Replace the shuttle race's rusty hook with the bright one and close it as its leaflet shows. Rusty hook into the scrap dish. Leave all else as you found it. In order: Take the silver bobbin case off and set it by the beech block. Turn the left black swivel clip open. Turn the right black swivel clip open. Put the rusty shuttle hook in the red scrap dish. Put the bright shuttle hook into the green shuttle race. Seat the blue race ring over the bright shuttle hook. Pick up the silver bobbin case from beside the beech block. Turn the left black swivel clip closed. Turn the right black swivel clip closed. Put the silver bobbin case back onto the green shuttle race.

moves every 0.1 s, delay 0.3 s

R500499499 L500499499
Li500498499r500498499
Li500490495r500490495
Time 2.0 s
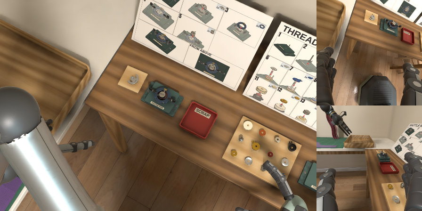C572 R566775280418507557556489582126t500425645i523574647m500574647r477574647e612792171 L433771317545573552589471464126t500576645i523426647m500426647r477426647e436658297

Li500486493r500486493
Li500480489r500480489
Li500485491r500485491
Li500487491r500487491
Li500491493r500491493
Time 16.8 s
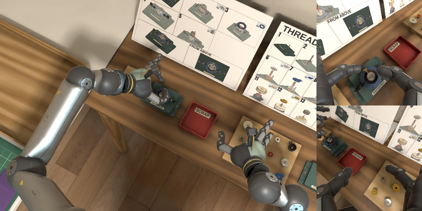C572 R556777321487564575599500517064t500458645i523601631m500539647r477601631e581787215 L504792365571567522528502404027t500523629i523404635m500478631r477405635e413753287

L497523496
L500513497
L500504498
L500499499
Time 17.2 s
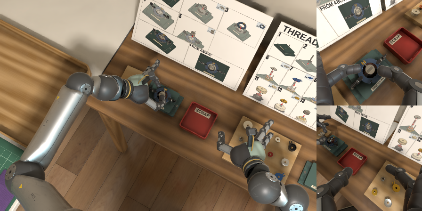C572 R556777321487564575599500517064t500458645i523601631m500539647r477601631e581787215 L502801363571567521527502404027t500523629i523404635m500478631r477405635e412755284

hold
hold
hold
L501500499
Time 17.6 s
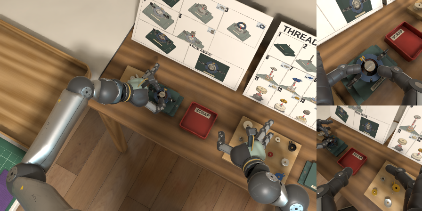C572 R556777321487564575599500517064t500458645i523601631m500539647r477601631e581787215 L501805362571567521528502404027t500523629i523404635m500478631r477404635e413756283

L501501499
L500501499
L500502499
L500502499
L500502498
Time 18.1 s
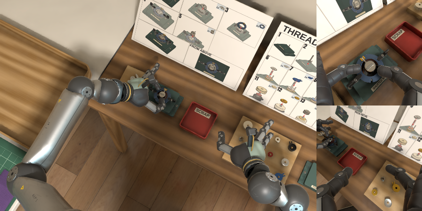C572 R556777321487564575599500517064t500458645i523601631m500539647r477601631e581787215 L501805362571567522528502404027t500523629i523404635m500478631r477405635e413757283

L500502499
L501503499
L500499499
hold
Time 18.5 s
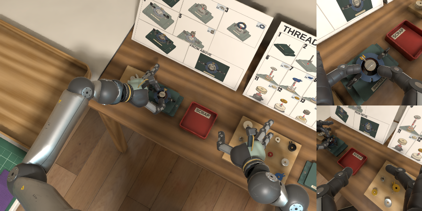C572 R556777321487564575599500517064t500458645i523601631m500539647r477601631e581787215 L501807362571567521527502404027t500523629i523404635m500478631r477405635e413757283

hold
hold
hold
hold
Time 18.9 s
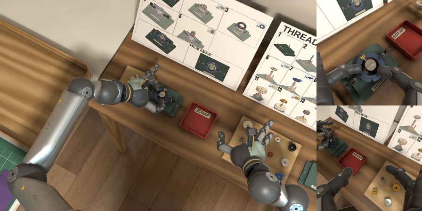C572 R556777321487564575599500517064t500458645i523601631m500539647r477601631e581787215 L501807362571567521528502404027t500523629i523404635m500478631r477404635e413757283

Lt500499500i500493494m500501500r500493494
L501500498t500496500m500504500
Lt500495500m500505500
Lm500505500
Lm500505500
Lt500497500m500505500
Lm500505500
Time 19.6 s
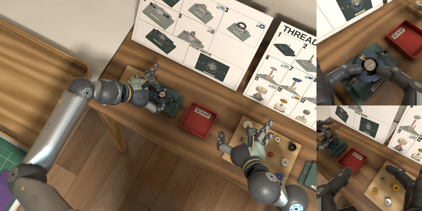C572 R556777321487564575599500517064t500458645i523601631m500539647r477601631e581787215 L501807362571567521528502404022t500521628i523400632m500481631r477400632e413757282

Lt500501500m500501499
Lt500495497i500499499m500510494r500499499
L501500499t500489493i500502502m500520487r500502502
Lt500484490i500506504m500526481r500506504
L501499499i500507506r500507506
L501498499t500483490i500506505m500527481r500506505
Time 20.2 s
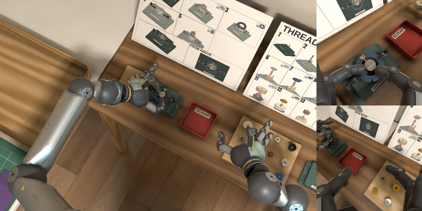C572 R556777321487564575599500517064t500458645i523601631m500539647r477601631e581787215 L501807362571567521528502404016t500519628i523400632m500485631r477400632e413757282

L501496499i500507504r500507504
L501495499
L501494499
L500495499t500486491m500522485
L500494499t500489494i500498499m500517490r500498499
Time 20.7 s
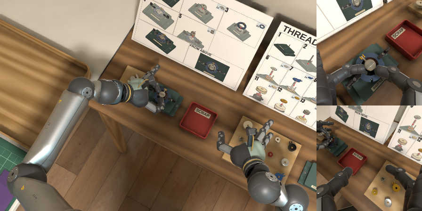C572 R556777321487564575599500517064t500458645i523601631m500539647r477601631e581787215 L501807362571567521527502404015t500518629i523408638m500485631r477408638e413757283

L500494499t500492495m500513492
Li500496497r500496497
hold
L501499498
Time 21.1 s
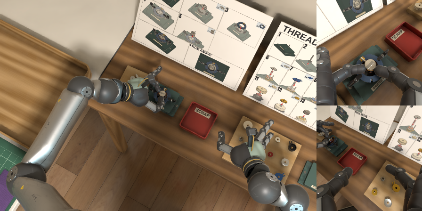C572 R556777321487564575599500517064t500458645i523601631m500539647r477601631e581787215 L501805362571567522528502404015t500519629i523416643m500486631r477416643e413756283

hold
hold
hold
L500485499t500493496i500494496m500511494r500494496
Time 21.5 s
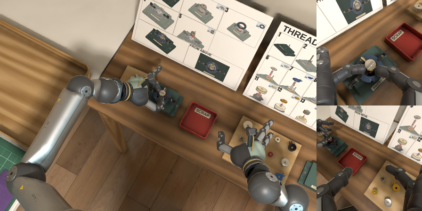C572 R556777321487564575599500517064t500458645i523601631m500539647r477601631e581787215 L501804362571567522528502404015t500519629i523417643m500486631r477417643e413756283

R499499500 L496473498501500500500t500494497m500510495
R493501507e521496505 L480477497503500501500
R485503515500499499500e535492511 L462488495504500501500t500495497m500508496
R477506524500498499500e541485523 L452498494505500501500i500495497m500507496r500495497
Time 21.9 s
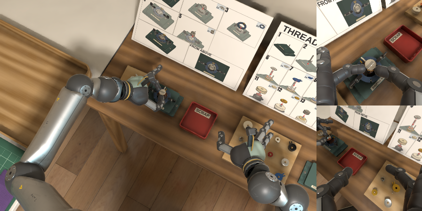C572 R556777321487564575599500517064t500458645i523601631m500539647r477601631e581787215 L501802362571567521528502404015t500519629i523417644m500486631r477417644e412756283

R473507530501498499500 L449505493506500501500
R472508533501498499500 L449508493506500501500
R471508533501498499500 L452510494506500501500
R468507533501498499500e502478539 L462517495505500501500t500496498
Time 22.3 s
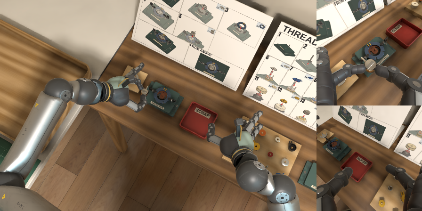C572 R547779330486565575598499519064t500458645i523601631m500539647r477601631e593783221 L484796360569567526528509404015t500519629i523415642m500486631r477415642e402749277

R468507533501498499500e494478538 L476525496503500501500t500495497
R469507534501498499500e487480535 L488527498t500496498m500506497
R469507533501498499500e481481533 L497524499
R468507533501497499500e476480531 L500513499i500499499r500499499
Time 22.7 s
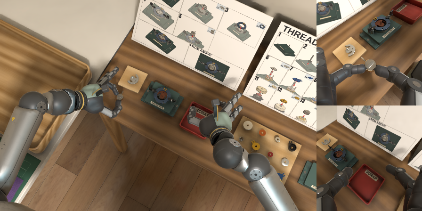C572 R535783343486565575598497521064t500458645i523601631m500539647r477601631e599773237 L466802358569566531528516405015t500519629i523412640m500486631r477412641e394745265

R468506533501497499500e472479530 L501504498
R468505532501498499500e469478528
R469507532501498499500e465478526
R472511528e466479521
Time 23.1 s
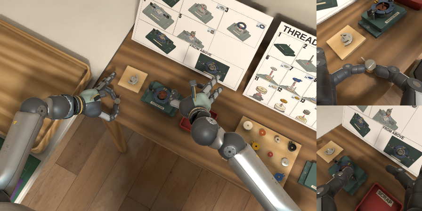C572 R520787360485564575597495525064t500458645i523601631m500539647r477601631e591765251 L463812358568566532528517405015t500519629i523412641m500486631r477412641e395748264

R477515523501498500500
R487517512
R495519502
R499512498
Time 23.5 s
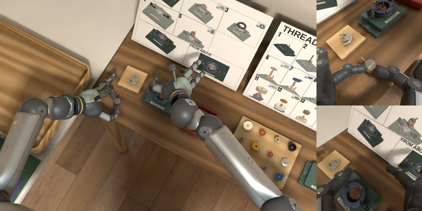C572 R507792374484564575596493527064t500458645i523601631m500539647r477601631e577755262 L463812358568566532528517406015t500519629i523415642m500486631r477415642e395748264

hold
hold
hold
hold
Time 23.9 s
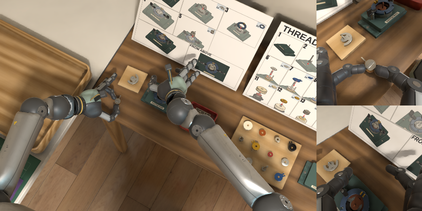C572 R504799376483564575596493528064t500458645i523601631m500539647r477601631e571754263 L463812358568566532528517406015t500519629i523415642m500486631r477415642e395748264

hold
R500499498
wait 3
L500500499
L500502499
L500503498
L501503498
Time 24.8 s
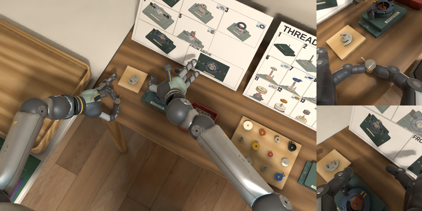C572 R504799376483564575596493528064t500458645i523601631m500539647r477601631e571754263 L463812358568566532528517405015t500519629i523415642m500486631r477415642e395748264

L501503499
L500503499
L500503499
L500503499
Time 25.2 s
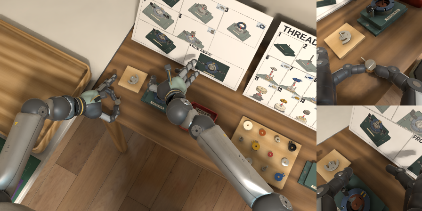C572 R504799376483564575596493528064t500458645i523601631m500539647r477601631e571754263 L463814358568566532528517405015t500519629i523415642m500486631r477415642e396749264

L500503498
L500499498t500494497m500508495
Lm500509495
Lm500510495
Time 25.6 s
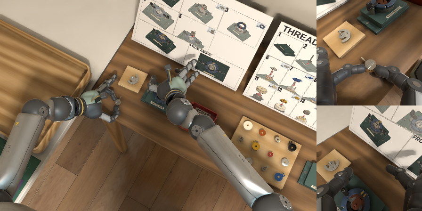C572 R504799376483564575596493528064t500458645i523601631m500539647r477601631e571754263 L463815358568566532528518406015t500519629i523415642m500486631r477415642e396749264

Lr500497498
Li500497498
hold
Lt500495497m500508496
R498500498 Lt500498499i500499499m500503499r500499499
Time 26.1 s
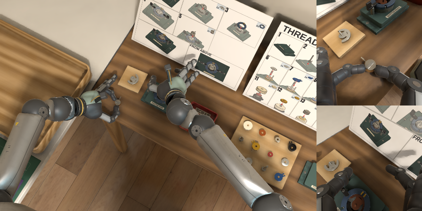C572 R504799376483564575596493528064t500458645i523601631m500539647r477601631e571754263 L463815358568566532528518406015t500519629i523415642m500486631r477414642e396749264

R495502497 Lt500501500i500499500m500499500r500500501
R495507497
R497512497 L501498498t500502500m500499500
R497509495 Lt500502500m500498500r500502501
R496503493 Lt500503500i500498499m500496500r500501501
R495499492 L500497499t500506500i500493496m500492500r500496497
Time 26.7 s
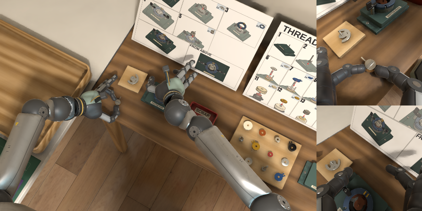C572 R502801376483564575596493528064t500458645i523601631m500539647r477601631e570754263 L463815358568566532528518406016t500519629i523416643m500485631r477414642e396749264

R495499491 L500495499i500490493m500493499r500493495
R497499490 L501485499t500503500i500490492r500486490
R498499490 L501474499500501500500i500493495
R500500491 L501466503500504499500r500490492
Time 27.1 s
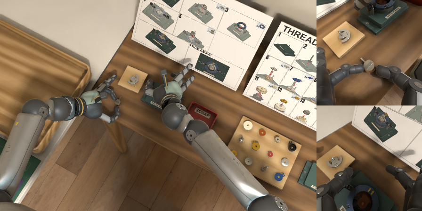C572 R500803374483564575596493528063t500459645i523601631m500539647r477601631e569756262 L463815358568566532528517406023t500522629i523412641m500481631r477414642e396749264

R501500492 L502464509498509498500t500496500i500491492m500501500r500495495
R502499494 L503471513497511497500t500494500m500505500e502474537
R502499497t500499500 L502481513497511496500e505475538
R502498498 L500487512497511497500m500505500e510479537
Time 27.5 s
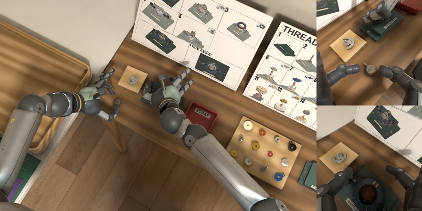C572 R499803370483564575596493528063t500459645i523601631m500539647r477601631e570758260 L463805359569565530525517405030t500525629i523405636m500477630r477401632e394745265

R501493498 L499489511497510498500t500498500m500504500e516486536
R500488500 L500490510497509498500t500498500
R499486501 L501490509497509497500t500502500m500501500
R499490498 L502491507497508498500t500499499i500497497m500505498r500497497
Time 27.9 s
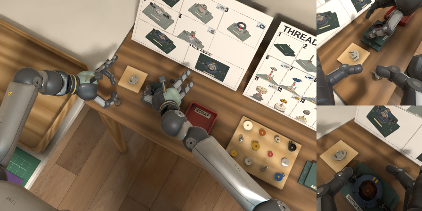C572 R500803369483564575596493528064t500458645i523601631m500539647r477601631e572759260 L464796365576563515509512401021t500520629i523402633m500481630r477402633e396735281

R501495494500500501500 L503493505498507499500t500499500i500495496m500501500r500495496e523491528
R503497491e507502499 L503493504499505499500t500498499i500496496m500502499e519489524
R504498490500500501500 L504493503499505499500t500495498i500498498m500506497r500498498e520488524
R504498490500500502500 L508497500497506498500t500499500i500496496m500499501r500497497e525484526
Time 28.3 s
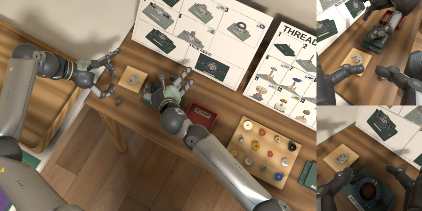C572 R500799369483564575596493528064t500458645i523601631m500539647r477601631e572758260 L464793369580561502497507400017t500520629i523402633m500484630r477402633e405732295

R503498490 L506497501497505498500i500496496r500497497e526481527
R504498491499500501500 L499492505499504500500i500493494m500496502r500497498e526478525
R503500489499500501500 L498493504499504500500i500496496e530479524
R504502488500500502500 L500495503499503500500i500496496r500497497e531484522
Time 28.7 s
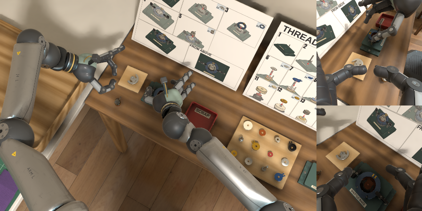C572 R501798365482564575596495528064t500458645i523601631m500539647r477601631e576760258 L465791371581558493488504401010t500516628i523402634m500489628r477401633e413726305

R505502488500500502500 L501494504500503501500e528486517
R504502487499500502500 L501494503500503501500i500499499e521489512
R504505487 L500495501499504500500
R502510492500500501500 L500497498
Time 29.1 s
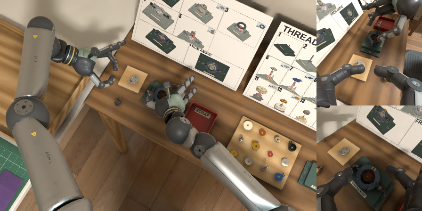C572 R502799361480564574596498528064t500458645i523601631m500539647r477601631e579763256 L465789374581557487482503402015t500517629i523399630m500485630r477399631e424718315

R500513496
R498509493
R497502490
R498499489
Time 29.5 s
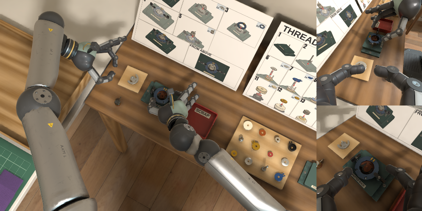C572 R504802357479564574596500528064t500458645i523601631m500539647r477601631e582765253 L464786376580557483478502403015t500517629i523397629m500485630r477397629e430713318

R498499489
R497499491
R495499492
R494499494
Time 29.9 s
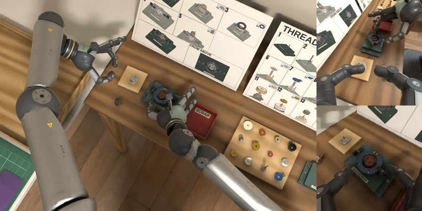C572 R503804354479564574596500528064t500458645i523601631m500540647r477601631e583767251 L464787376580557483478502402015t500517629i523397629m500485630r477397629e430713318

R494498496m500497499
R496498497m500495499
R497497498m500493499
R500491498e501497503
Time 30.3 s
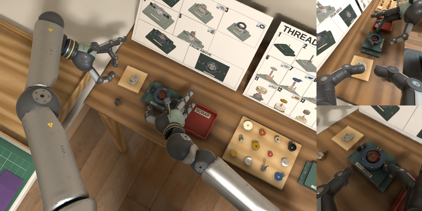C572 R501804351479564574596500528067t500458645i523601631m500543647r477601631e583768250 L464787376580557483478502402015t500517629i523397629m500485630r477397629e430713318

R502485500501499500500m500493500
R503487510501498500500m500493500
R503495519500497500500m500498500
R502500522500496500500m500502500
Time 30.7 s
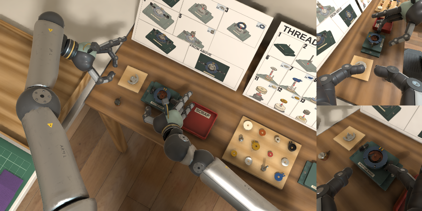C572 R500803350479564574596500527067t500458645i523601631m500543646r477601631e582767251 L464787376580557483478502402015t500517629i523397629m500485630r477397629e430713318

R502505519500497500500
R502509510
R502510502
R501506498
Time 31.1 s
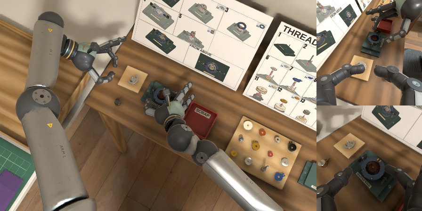C572 R501800358476564573595500532062t500458645i523601631m500537646r477601631e580765253 L464787376580557483478502402015t500517629i523397629m500485630r477397629e430713318

hold
hold
R501500499
hold
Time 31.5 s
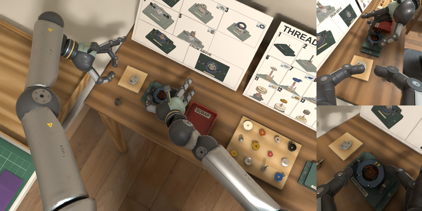C572 R501804361475564573595500533064t500458645i523601631m500539646r477601631e579765254 L464787376580557483478502402015t500517629i523397629m500485630r477397629e430713318

hold
L502498496
hold
hold
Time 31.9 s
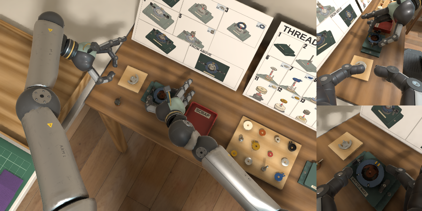C572 R501805361475564573595500532064t500458645i523601631m500539646r477601631e579765254 L464787376580557483478502402015t500517629i523397629m500485630r477397629e430713318

hold
R501500499
R501502499e500497503
R501504498
R502504499
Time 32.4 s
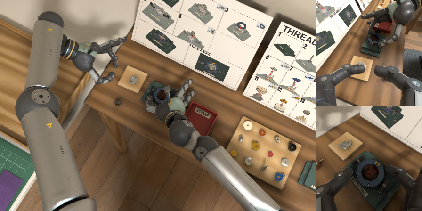C572 R501805361475564573595500532064t500458645i523601631m500539646r477601631e579765254 L464787376580557483478502402015t500517629i523397629m500485630r477397629e430714318

R501503499
R500502498
R500502498
R501502499
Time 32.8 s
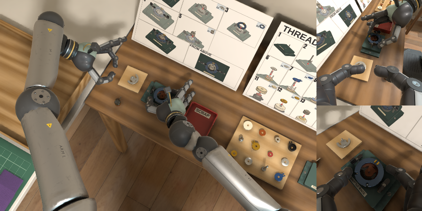C572 R502807361475564573595500532064t500458645i523601631m500539646r477601631e579764254 L464787376580557483478502402015t500517629i523397629m500485630r477397629e430714318

R501502499
R501499499
hold
R500499499t500501500
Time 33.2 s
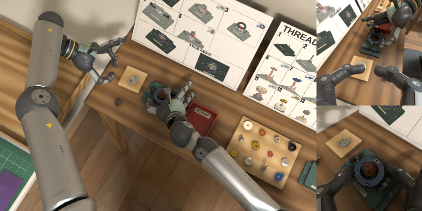C572 R501808361475564573595500533064t500458645i523601631m500539646r477601631e579765254 L464787375580557483478502402015t500517629i523397629m500485630r477397629e430713318

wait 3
Ri500502498r500502498
R501498498500499500500t500504500m500496500
R501496497t500505500m500495500
Rt500505500i500502498r500502498
Rt500505500m500495500
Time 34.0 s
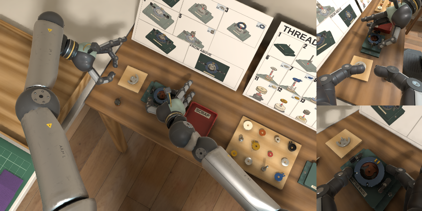C572 R501808361475564573595500533063t500459645i523601631m500539646r477601631e579765254 L464787376580557483478502402015t500517629i523397629m500485630r477397629e430714318

Rt500505500m500500501
Rt500501500m500498500
Rt500505499i500501499m500491498r500501499
Rt500508499i500498502m500483497r500498502
Rt500510498i500494505m500482496r500494505
Rt500512498i500493505m500482497r500493505
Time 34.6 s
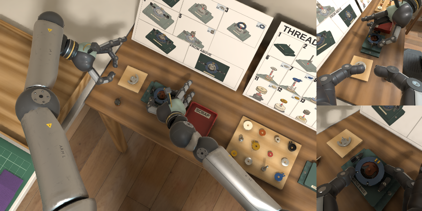C572 R501807360474564573594500533053t500464645i523599632m500535646r477599632e579765254 L464787376580557483478502402015t500517629i523397629m500485630r477397629e430714318

Ri500493505r500493505
Rr500495504
Ri500494504r500494504
R500497499i500494504
R500493499
